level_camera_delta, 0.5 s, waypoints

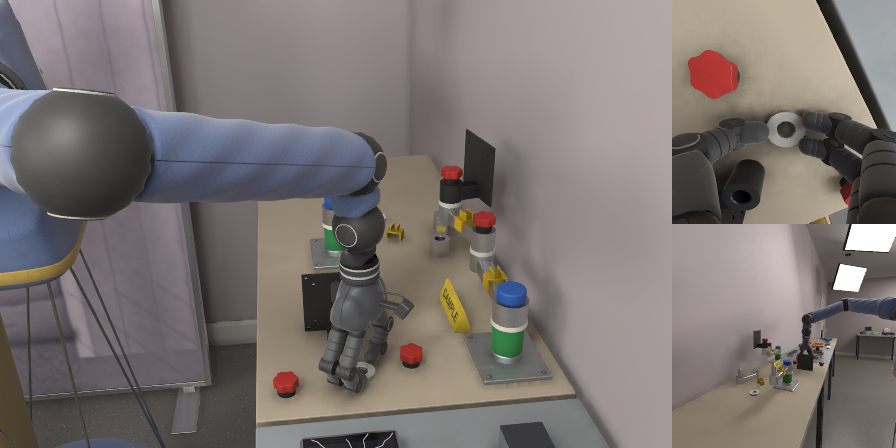R 20 708 906, 0 100 1, -54 1 -84, 33, tips 0 -28 158, 15 28 160, -15 28 160. Base. Camera 712, -1 44 90, 100 3 0

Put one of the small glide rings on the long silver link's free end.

R499457503500500500485t500507497i500493498m500493498 B500500500
